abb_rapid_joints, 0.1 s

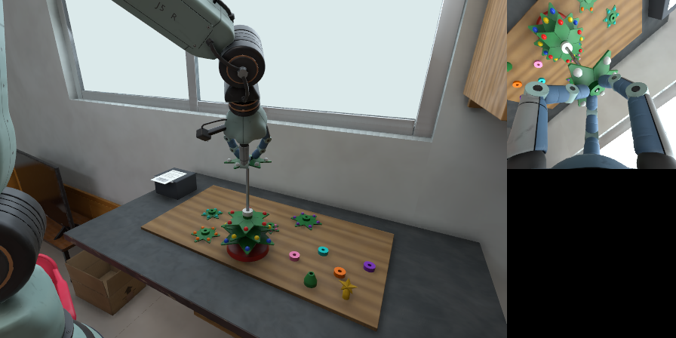R joints 22 -4 119 41 47 -81, 430 -50 277, 43 30 -85, 71 46 52, 19, tips 0 -12 132, 20 8 147, -16 10 147. Torso joints 278. Base. Camera -35 -435 482, 73 58 -36, 62 -78 0
MoveAbsJ [21.7,-4.2,119.5,41.3,46.6,-80.6], vmax, fine, tool0;
g_MoveTo 18.8;
Set_thumb [0.0,-11.9,132.4];
Set_index [19.8,8.4,147.3];
Set_middle [-16.0,10.0,146.7];
Set_torso [277.7];
Set_base [0.0,0.0,0.0];

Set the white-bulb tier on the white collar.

MoveAbsJ [21.5,-2.7,121.3,43.6,43.9,-83.7], vmax, fine, tool0;
g_MoveTo 4.0;
Set_thumb [0.0,-12.0,132.4];
Set_index [16.1,8.3,146.2];
Set_middle [-11.7,9.6,145.0];
Set_base [-0.2,0.1,0.0];
